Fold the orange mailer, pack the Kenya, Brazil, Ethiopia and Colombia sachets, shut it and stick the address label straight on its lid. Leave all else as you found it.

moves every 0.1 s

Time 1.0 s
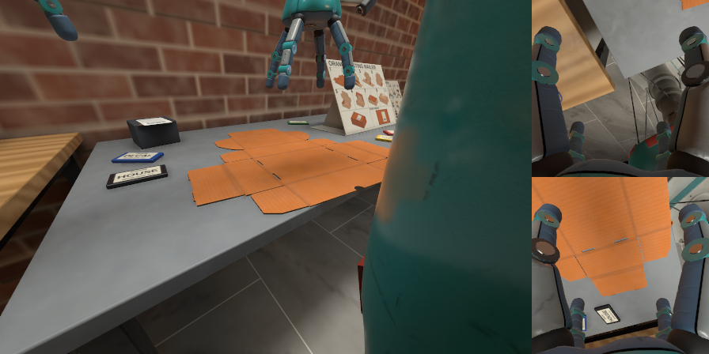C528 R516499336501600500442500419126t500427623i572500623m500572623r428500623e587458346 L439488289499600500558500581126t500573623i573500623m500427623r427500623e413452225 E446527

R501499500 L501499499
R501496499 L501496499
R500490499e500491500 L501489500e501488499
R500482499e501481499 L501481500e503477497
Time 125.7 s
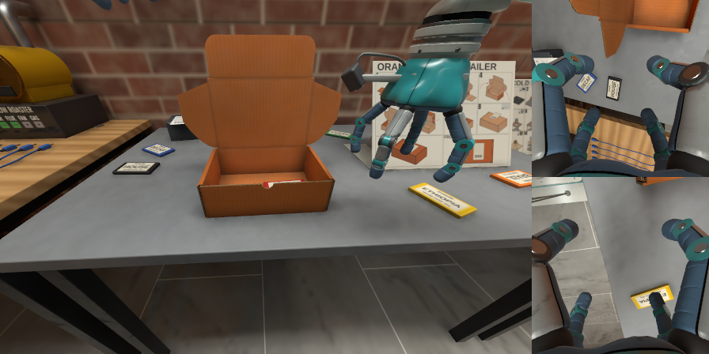C533 R548530311500600499577501564101t500443623i557500623m500557623r443500623e613489285 L454480335509595531580511441069t500542623i541500623m500459623r458500623e389455285 E500533

R501497496 L501497496 B464500446
B457499433
R501499500 L501499501 B452499424
B450498414
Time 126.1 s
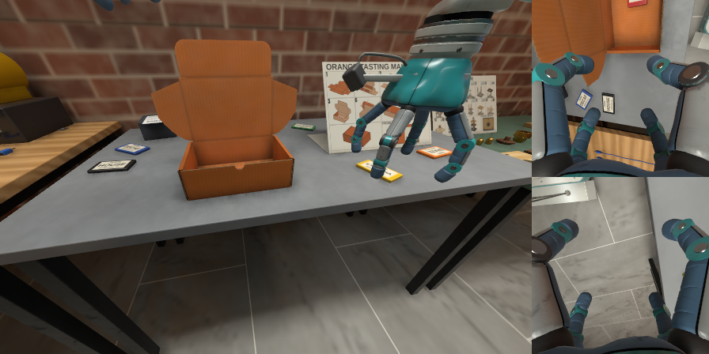C533 R549530311500600500577500564101t500443623i557500623m500557623r443500623e612489288 L454480335509595531580512441069t500542623i541500623m500459623r458500623e389455286 E500533

L501498499 B449497409
R501500500 B450496405
B454495408
B460493415
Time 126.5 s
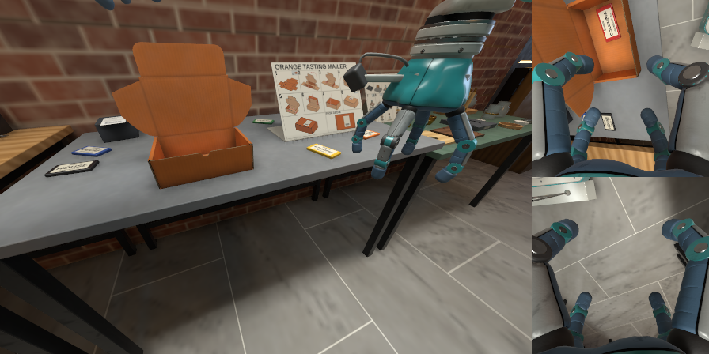C533 R549530311500600500577500564101t500443623i557500623m500557623r443500623e612489288 L454480335509595531580512441069t500542623i541500623m500459623r458500623e389455286 E500533

R499499501 B467492423
B477490435
L499500501 B487489447
L499500501 B497488460
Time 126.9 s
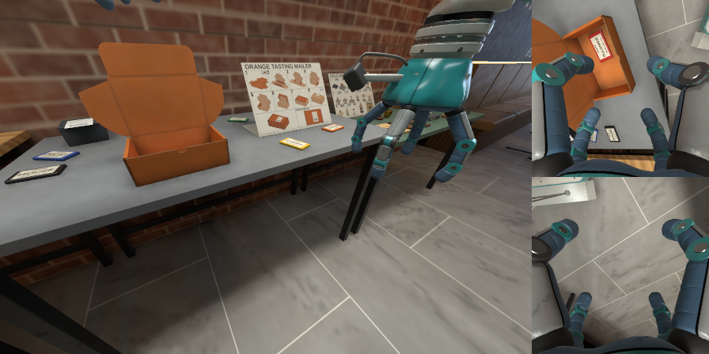C533 R549530311500600500577500564101t500443623i557500623m500557623r443500623e613489285 L454480335509594531580512441069t500542623i541500623m500459623r458500623e389455285 E500533

R500500501 B507487473
B516486482
R499499501 L499500501 B526485491
R498499502 L498500501 B534485492
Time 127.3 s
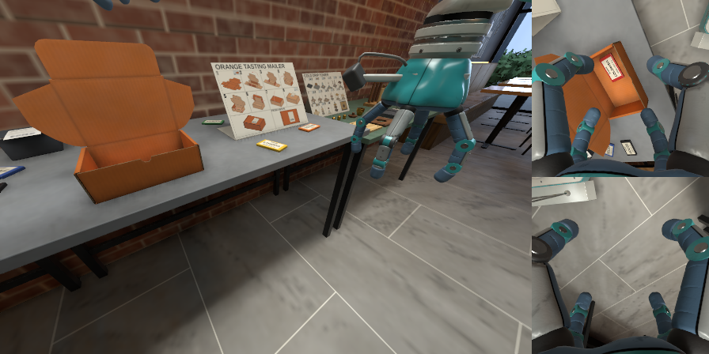C533 R548530311500600500577500564101t500443623i557500623m500557623r443500623e613490282 L454480335509594531580512441069t500542623i541500623m500459623r458500623e389455283 E500533

B541485484
B548484477
R502500500 L502499501 B555483471
R502500501 B560483466
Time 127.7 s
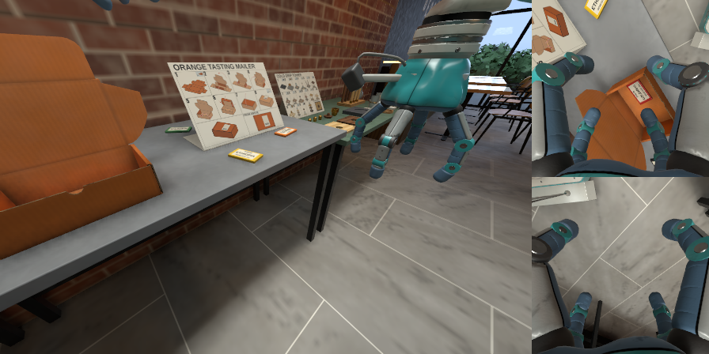C533 R548530311500600500577500564101t500443623i557500623m500557623r443500623e612489282 L454480335509595531580511441069t500542623i541500623m500459623r458500623e388455280 E500533

B564482462
B568481459
B570480457
L501499500 B572478455
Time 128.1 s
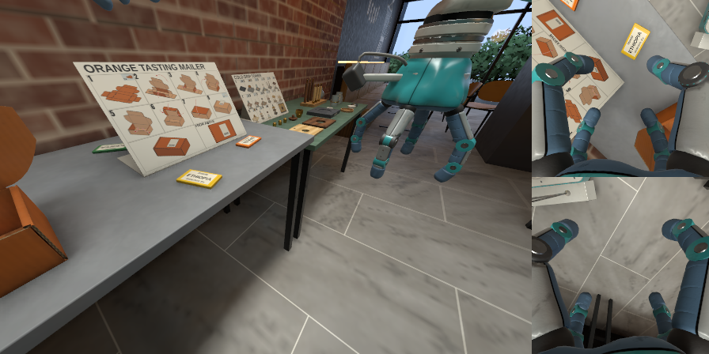C533 R549530311500600500577500564101t500443623i557500623m500557623r443500623e612489282 L454480335509595531580511441069t500542623i541500623m500459623r458500623e388455279 E500533

B572477457
B568476459
B566475463
B561474467
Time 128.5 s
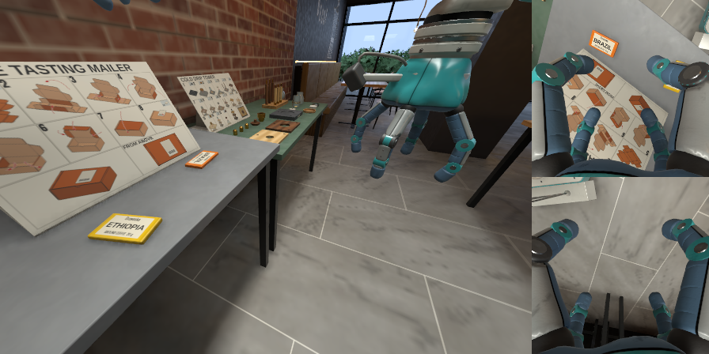C533 R548530311500600499577500564101t500443623i557500623m500557623r443500623e614489283 L454480335509595531580511441069t500542623i541500623m500459623r458500623e390455286 E500533

B557473471
B550472477
B543471484
B535470491
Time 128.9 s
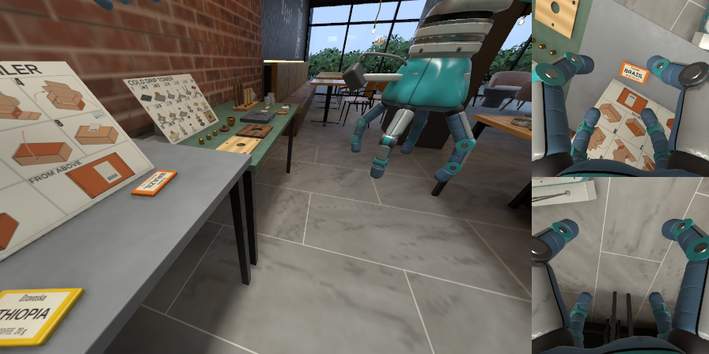C533 R548530311500600499577501564101t500443623i557500623m500557623r443500623e613489282 L454481335509595531580511441069t500542623i541500623m500459623r458500623e389455282 E500533

B526469498
B517468506
B508467514
L499498497
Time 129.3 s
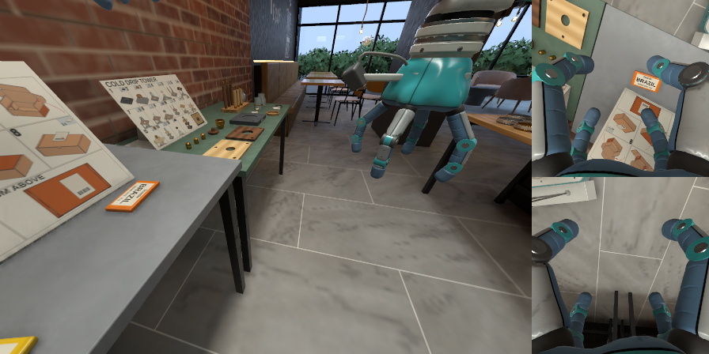C533 R549530311500600499577501564101t500443623i557500623m500557623r443500623e614489281 L454480335509595531580511441069t500542623i541500623m500459623r458500623e390455286 E500533

R499498498
hold
L502499500
hold
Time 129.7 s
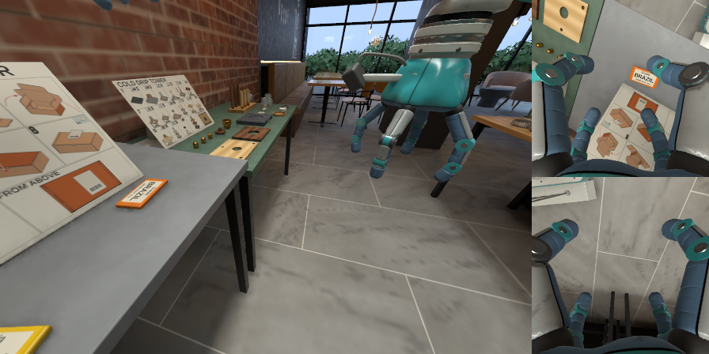C533 R548530311500600499577500564101t500443623i557500623m500557623r443500623e613489283 L454480335509595531580512441069t500542623i541500623m500459623r458500623e390455285 E500533

hold
hold
hold
L477499489499498500500t500505500i505500500m500495500r496500500 B500500500
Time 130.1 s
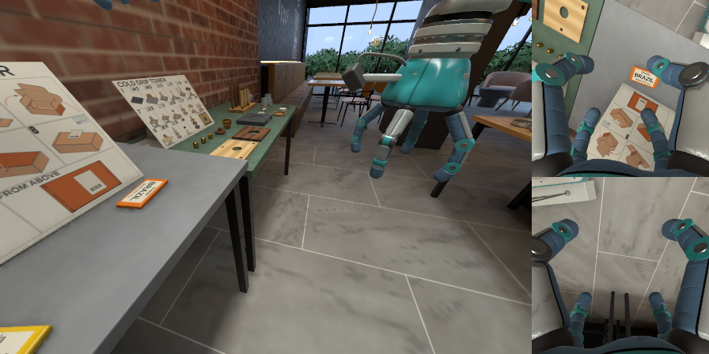C533 R548530311500600499577501564101t500443623i557500623m500557623r443500623e613489283 L453480335509595531580511441070t500542623i541500623m500459623r458500623e390455285 E500533

L453498479498496500500t500513500i513500500m500486500r487500500
L442499476497495500500t500514500i515500500m500485500r486500500
R502498496 L448498475497496500500
L450497475497496501500
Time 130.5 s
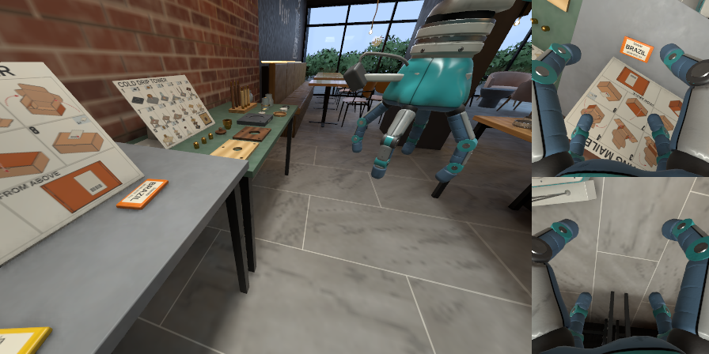C533 R549530311500600500577500564101t500443623i557500623m500557623r443500623e614489283 L429480324507596528584509447098t500556624i556500624m500444624r445500623e373456272 E500533

L446499477496495501500
R498499501 L444500477496495500500
L446499475497495500500
L446498474497495500500
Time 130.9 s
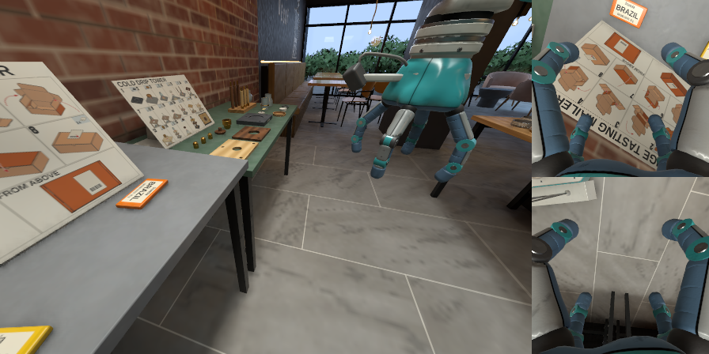C533 R549530311500600499577500564101t500443623i557500623m500557623r443500623e614489283 L405480313505597524588507453100t500556624i557500623m500443624r444500623e360453251 E500533

R499499499 L445498475497495501500
R499499500 L445499477497495501500
L447499477497496500500
L447498476497496500500
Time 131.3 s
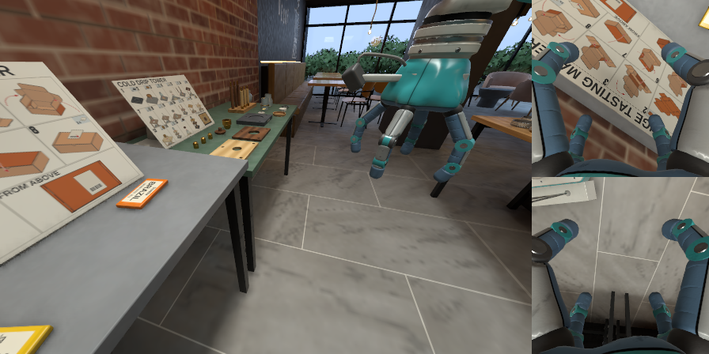C533 R548530311500600499577500564101t500443623i557500623m500557623r443500623e613489283 L381480303504598519591505459100t500556624i557500623m500443624r444500623e356447229 E500533

L446498476497495500500
L446499477497495500500
L446499477497496501500e505490475
L446499476497496501500
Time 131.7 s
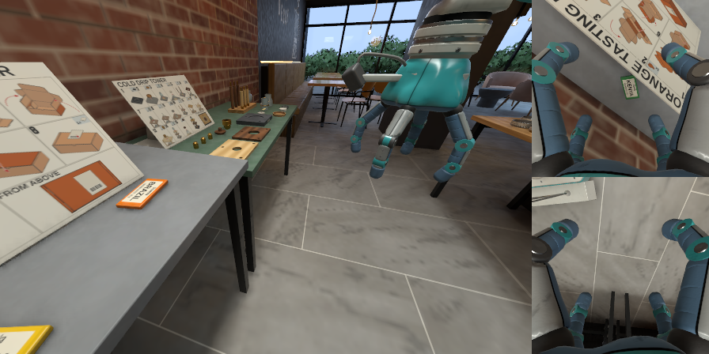C533 R548530311500600499577500564101t500443623i557500623m500557623r443500623e613489283 L357480292502599515594503465100t500556624i557500623m500443624r444500623e359440214 E500533

L446501477497495500500
L448509477496495500500
L453519479496495501500
L460533483496494501500
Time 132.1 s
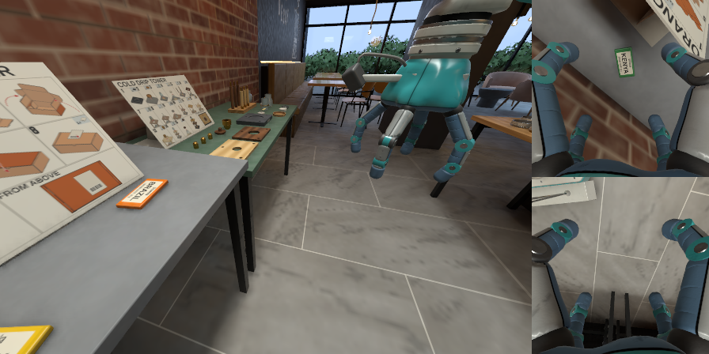C533 R548530311500600500577500564101t500443623i557500623m500557623r443500623e613489283 L335487282501599510596501472100t500556624i557500623m500443624r444500623e360438209 E500533

L470544487496494501500
L481552492497494501500
L490556496497494500500
L495558497497495500500
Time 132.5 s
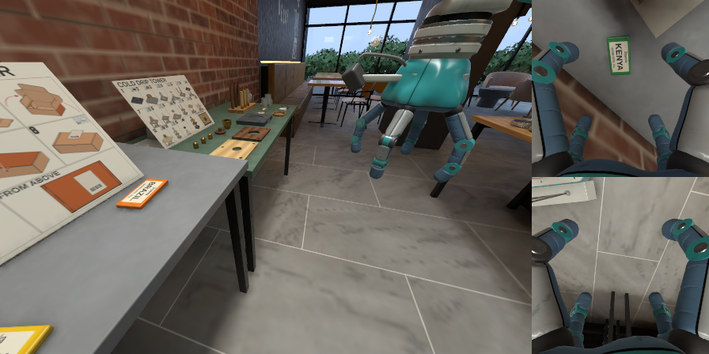C533 R548530311500600500577500564101t500443623i557500623m500557623r443500623e613489283 L327511279501600504598500481100t500556624i557500623m500443624r444500623e358441212 E500533

L497557498497495500500
L497557498497495500500
L496553498497496501500
L497532498
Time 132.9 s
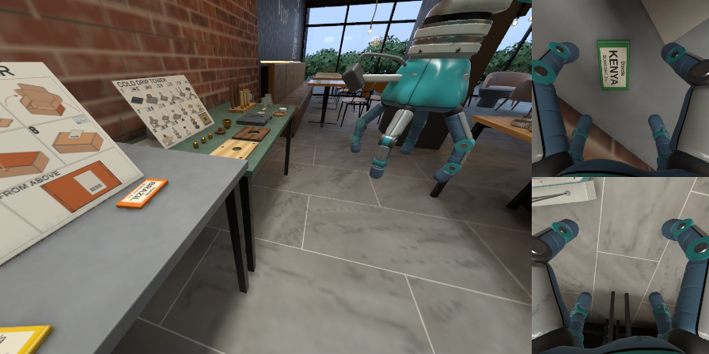C533 R548530311500600499577500564101t500443623i557500623m500557623r443500623e614489283 L326535278500600500599500487100t500556624i557500623m500443624r444500623e355448220 E500533

L500509499500499500500
hold
hold
L500499500
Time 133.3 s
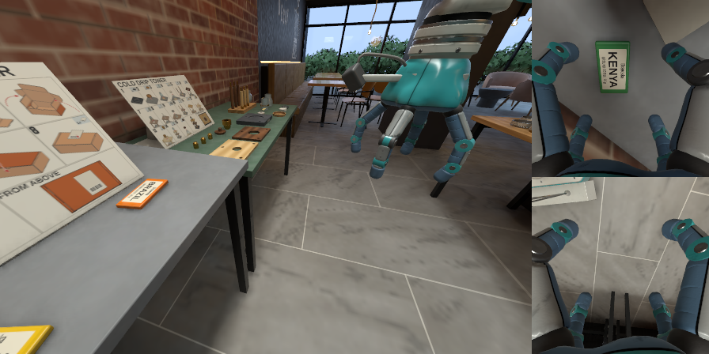C533 R548530311500600500577500564101t500443623i557500623m500557623r443500623e614489283 L326536278500600500599500488100t500556624i557500623m500443624r444500623e355449220 E500533

hold
hold
L500499500
hold
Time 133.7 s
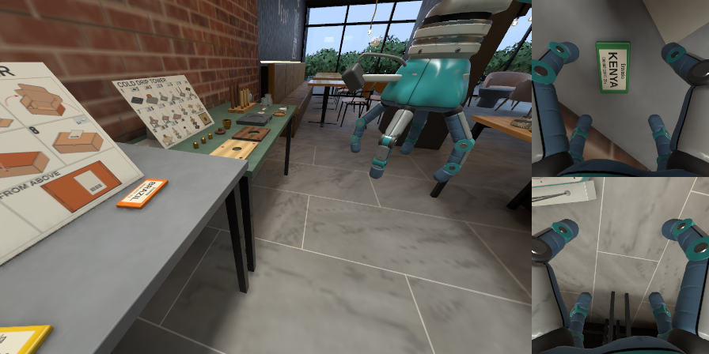C533 R548530311500600500577500564101t500443623i557500623m500557623r443500623e614489283 L326536278500600500599500487100t500556624i557500623m500443624r444500623e355449221 E500533

hold
hold
L493516497
L485534494
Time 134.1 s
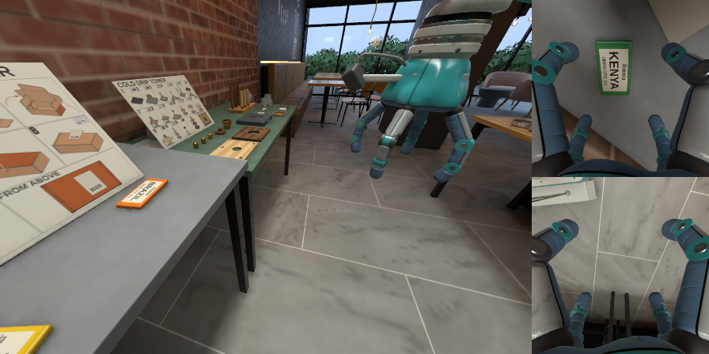C533 R548530311500600500577500564101t500443623i557500623m500557623r443500623e613489283 L324541277500600500599500487100t500556624i557500623m500443624r444500623e354451222 E500533

L483541494
L484541494
L489540495
L494537496
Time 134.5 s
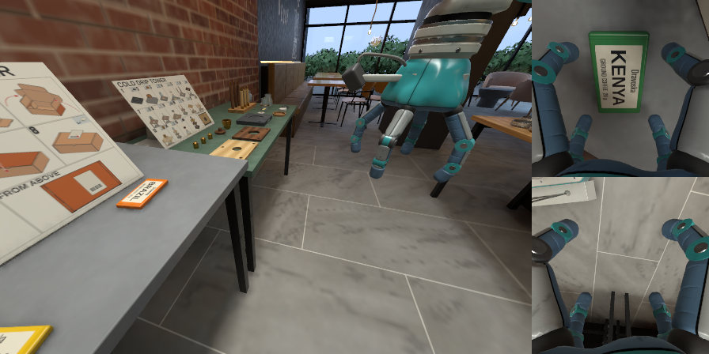C533 R548530311500600500577500564101t500443623i557500623m500557623r443500623e613489283 L318559275500600500599500487100t500556624i557500623m500443624r444500623e353461228 E500533

L498527498
L499516499
L501508499
L501508499
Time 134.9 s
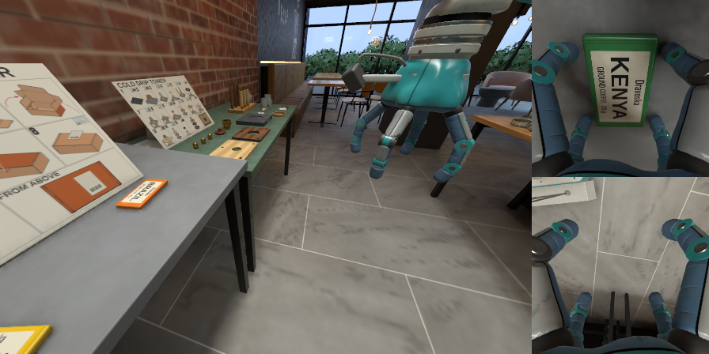C533 R548530311500600500577501564101t500443623i557500623m500557623r443500623e613490283 L317564275499600500599501488100t500557623i557500623m500443623r443500623e352466230 E500533

hold
hold
L501504499t500495500i496500500m500504500r505500501
L501500499t500494500i495500500m500505500r506500501
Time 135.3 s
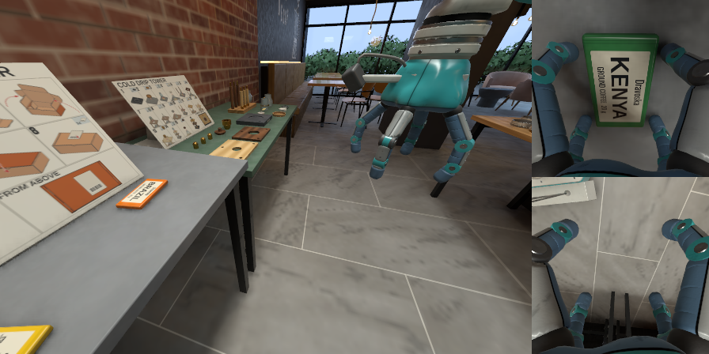C533 R548530311500600499577501564101t500443623i557500623m500557623r443500623e613490283 L317564275499600500599501487098t500554623i556500623m500443623r444500623e352466230 E500533

hold
Li495500500m500506500r506500500
L501500500i495500500m500506500
Li495500500m500506500r505500500
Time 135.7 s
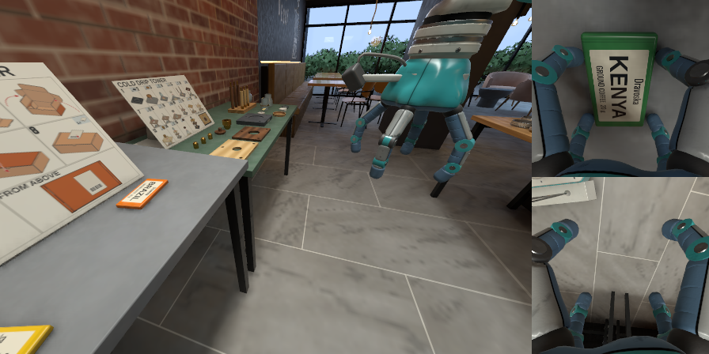C533 R548530311500600500577500564101t500443623i557500623m500557623r443500623e613489283 L317564275499600500599501487090t500551623i552500623m500448623r447500623e352466230 E500533

Lt500499499i495500500m500506500r506500500
Lt500498499i495500500m500506500
Lt500497500i495500500m500506500r506500500
Lt500502500i500500501r506500500
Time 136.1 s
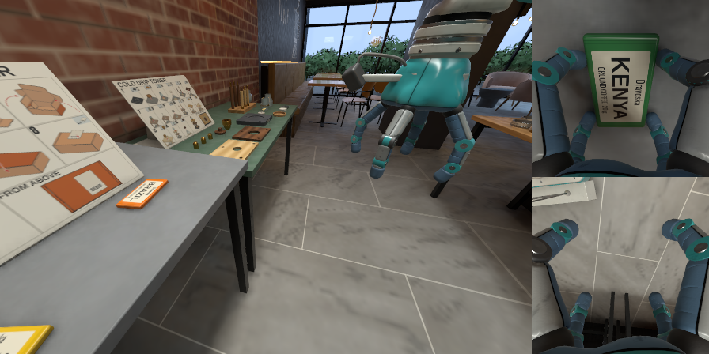C533 R548530311500600500577500564101t500443623i557500623m500557623r443500623e613489283 L317564275499600500599501487084t500550623i548500623m500452623r450500622e352466230 E500533

Lt500499500i496500500r505500500
Lt500495500i491500499m500509500r509500500
Lt500490500i485500499m500514499r515500500
Li486500499m500515499r516500499
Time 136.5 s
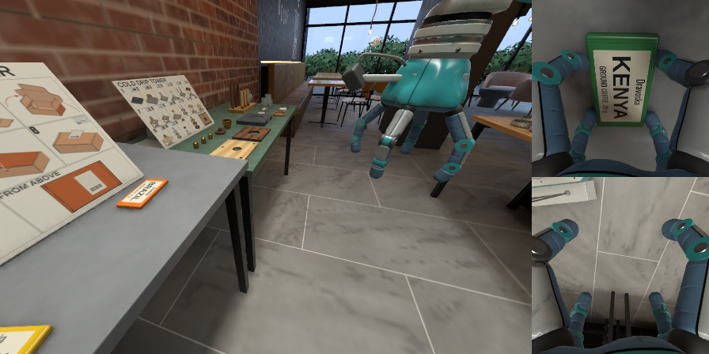C533 R548530311500600500577500564101t500443623i557500623m500557623r443500623e613489283 L317564275499600500599501487080t500548623i544500623m500455623r453500623e352466230 E500533

Li488500499
L501498500t500492500i490500499
L501490500r511500499
L501480500
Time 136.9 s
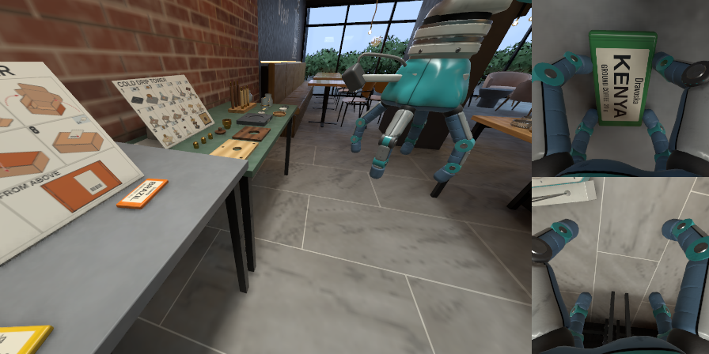C533 R548530311500600499577500564101t500443623i557500623m500557623r443500623e614489283 L317561275500600500599500487075t500546623i541500623m500457623r457500623e353465229 E500533

L500468500t500494499
L500460500
L500457499
L500457499
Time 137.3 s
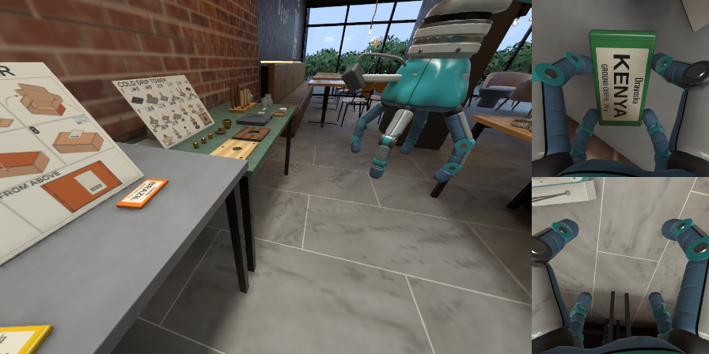C533 R548530311500600499577500564101t500443623i557500623m500557623r443500623e613489283 L318544275500600500599500487074t500545623i541500623m500458623r457500623e353456225 E500533

L500457499
L500460500
L500476499
hold
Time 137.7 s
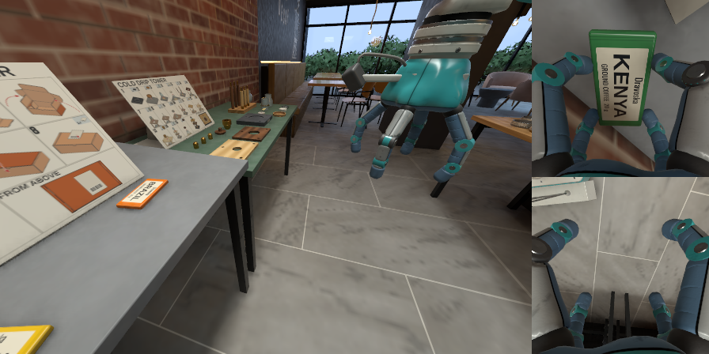C533 R548530311500600500577500564101t500443623i557500623m500557623r443500623e613489283 L317532275500600500599500487074t500545623i541500623m500458623r457500623e355449220 E500533

hold
hold
L512480512501502500500
L524461525502505501500
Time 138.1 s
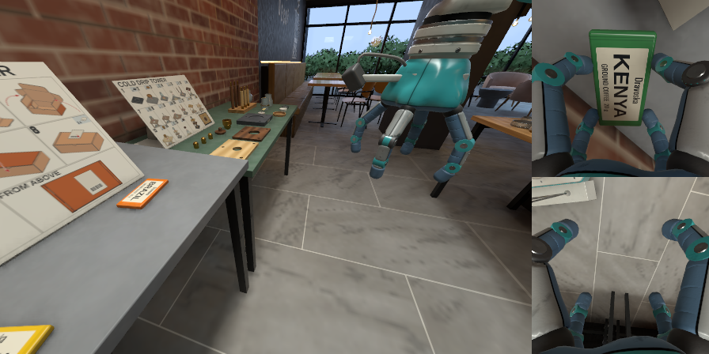C533 R548530311500600499577500564101t500443623i557500623m500557623r443500623e614489283 L321526279500600501599500485074t500545623i541500623m500458623r457500623e355448220 E500533

L529454528502506501500
L529455527502506500500
L528456527502506500500
L529455528502506500500
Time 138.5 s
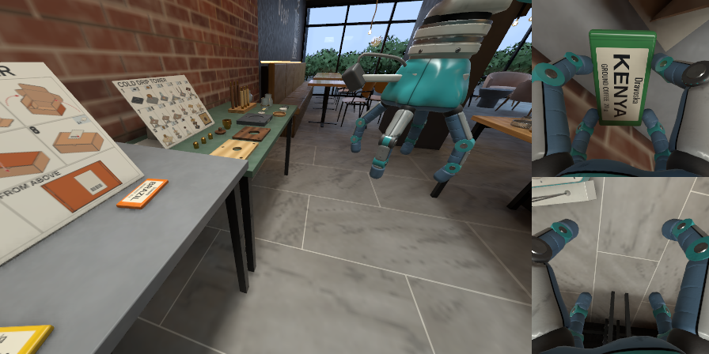C533 R548530311500600500577500564101t500443623i557500623m500557623r443500623e614489283 L334507292499600504597502476074t500545623i541500623m500458623r457500623e356446220 E500533

L529456528502506500500
L530456528503506501500i492499499m499511498r509499499
L534460527503506501500i492499499m499511498r509499499
L539465526503507500500i492499499r509499499e502503524
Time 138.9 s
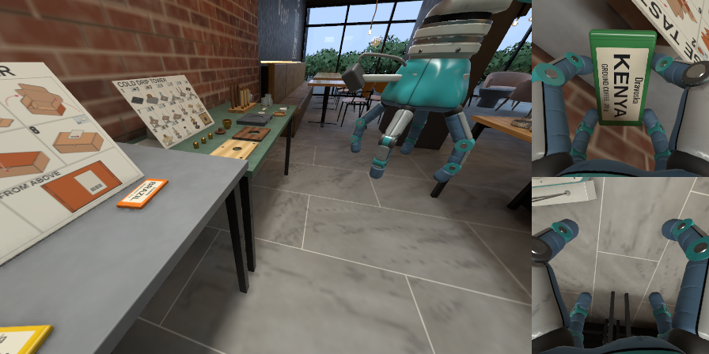C533 R548530311500600500577500564101t500443623i557500623m500557623r443500623e613489283 L348489305499600508594504467073t500545623i541500623m500458623r457500623e356448228 E500533

L545471525503507500500i492499499m499510499r509499499
L550477522504508501500i493499499m499510499r509499499
L554486518504509501500i493499499m499510499r509499499
L556492516504509500500i493499499m499510499r509499499
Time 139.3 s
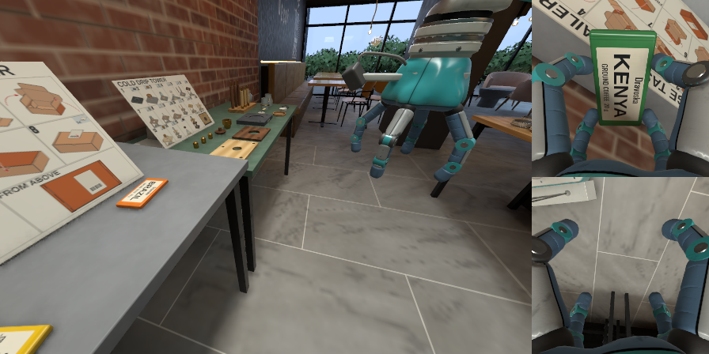C533 R548530311500600500577500564101t500443623i557500623m500557623r443500623e613489283 L370481315499599514589507456073t500545623i541500623m500458623r458500623e357449238 E500533

L557496515503509500500i493499499m499510499r509499499
L557498514503509500500i493499499m499511499r509499499
L557499513504508500500i493499499m499511498r509499499
L557499513504508500500i493499499m499511498r509499499
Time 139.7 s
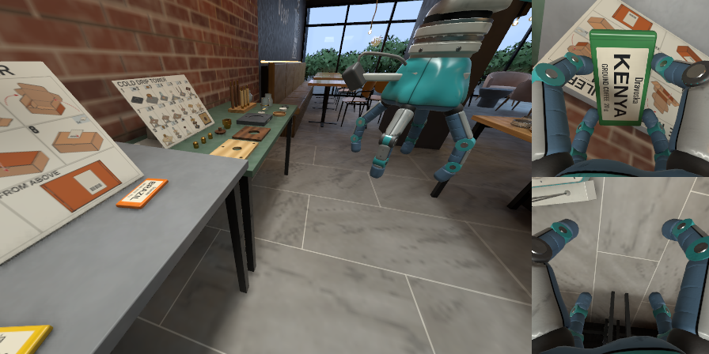C533 R548530311500600500577500564101t500443623i557500623m500557623r443500623e613489283 L396480322500598519583510445073t500545623i541500623m500458623r458500623e361451250 E500533

L557499513504509501500i493499499m499510498r509499499
L557499514504509501500i493499499m499510499r509499499
L557499514504509500500i493499499m499510499r509499499e523502535
L557499513504509500500i493499499m499510499r509499499e527498534
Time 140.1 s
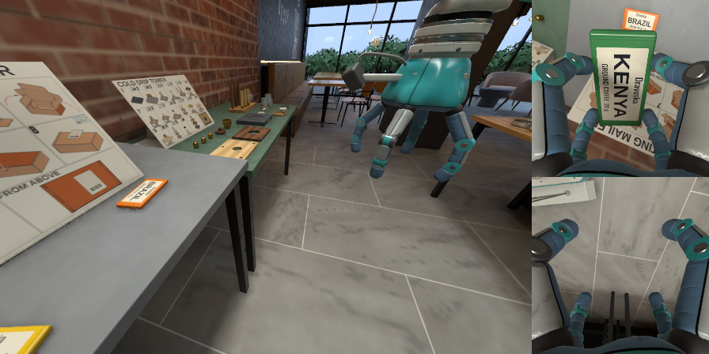C533 R548530311500600500577500564101t500443623i557500623m500557623r443500623e613489283 L421481329502597525574515435073t500545623i541500623m500458623r458500623e370453266 E500533

L558498513504509500500i493499499m499510498r509499499
L558499513503509500500i493499499m499510498r509499499
L557499514504509500500i493499499m499510498r509499499
L553499513504508500500i493499499m499510499r509499499
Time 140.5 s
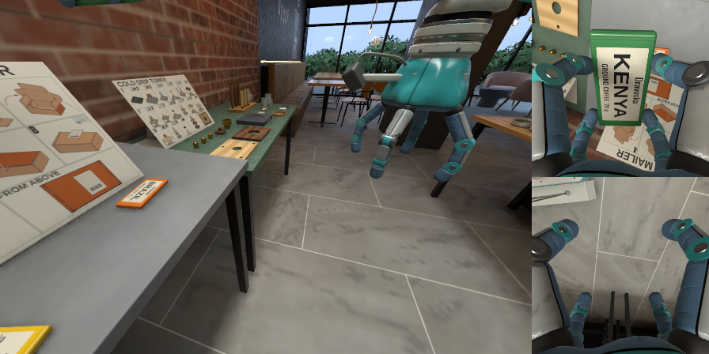C533 R548530311500600499577500564101t500443623i557500623m500557623r443500623e613489283 L443481335505596528566518427073t500545623i541500623m500458623r458500623e384453281 E500533

L533498507503505500500i493499499m499510499r509499499
L511498501i493499499m499510499r509499499
Li493499499m499510499r509499499
L499499498500500500500i493499499m499510498r509499499
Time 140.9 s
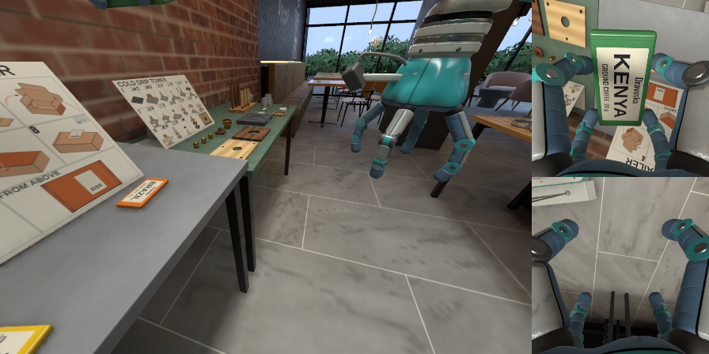C533 R548530311500600500577500564101t500443623i557500623m500557623r443500623e614489283 L452480337506595531563520425073t500545623i541500623m500458623r458500623e391453285 E500533

L500499499i493499499m499510498r509499499
Li493499499m499510498r509499499 B500500505
Li493499499m499510499r509499499 B499500513
Li493499499m499510499r509499499 B499500523
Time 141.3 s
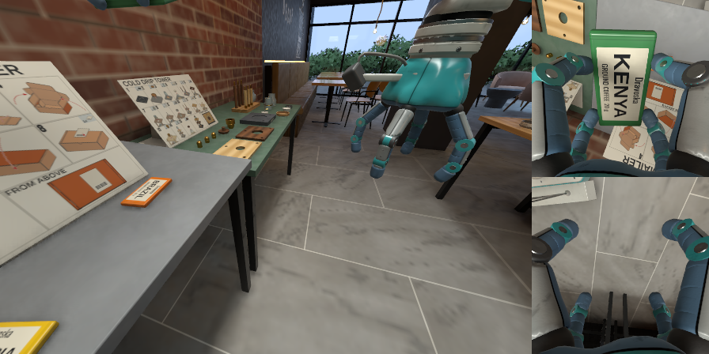C533 R548530311500600499577501564101t500443623i557500623m500557623r443500623e614489281 L452481337506595530563520425073t500545623i541500623m500458623r458500623e391453286 E500533

Li493499499m499510499r509499499 B499501532
L499498499i493499499m499510499r509499499 B498502541
R499499501 Li493499499m499510499r509499499 B497503548
L499499499i493499499m499510498r509499499 B497505556
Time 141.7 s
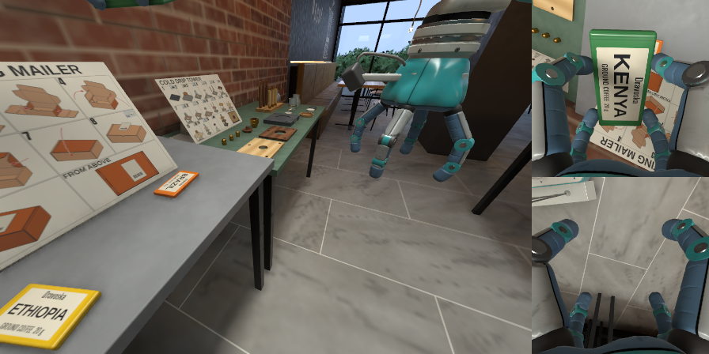C533 R548530311500600499577501564101t500443623i557500623m500557623r443500623e615489281 L452480337506595530563520425073t500545623i541500623m500458623r458500623e391453288 E500533

Li493499499m499511498r509499499 B498506563
R499499500 Li493499499m499510498r509499499 B498509569
Li493499499m499510499r509499499 B497511573
Li493499499m499510499r509499499 B496513578
